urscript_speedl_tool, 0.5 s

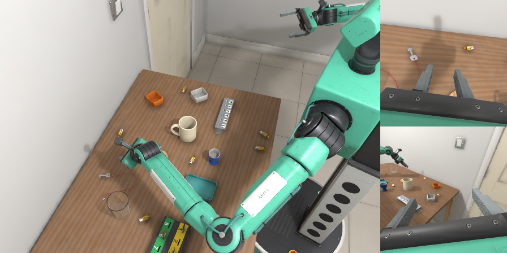R 453 842 1292, -97 9 -23, -25 -33 91, 110. L -249 1036 703, -52 71 48, 51 -18 84, 42. Base. Camera 1162, 0 78 63, 100 0 0

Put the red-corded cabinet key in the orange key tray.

speedl(in_tool([0.000, 0.000, 0.000, 0.00, 0.00, 0.00]), a=5) # right
rq_move(0) # right
speedl(in_tool([0.009, -0.080, 0.081, 0.56, -0.20, -0.35]), a=5) # left
rq_move(158) # left
set_base([0.000, 0.000, 0.000])
